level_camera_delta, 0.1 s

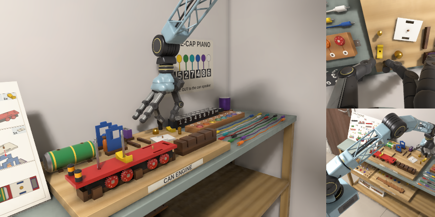R 5 199 863, -3 100 -2, -86 -4 -51, 25, tips 0 -25 176, 30 122 159, 0 23 178, -30 125 157. Camera 280, -1 19 98, 100 6 0

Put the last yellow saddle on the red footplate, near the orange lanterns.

R503520499501500499500t500501500i500503497m500500500r500500500
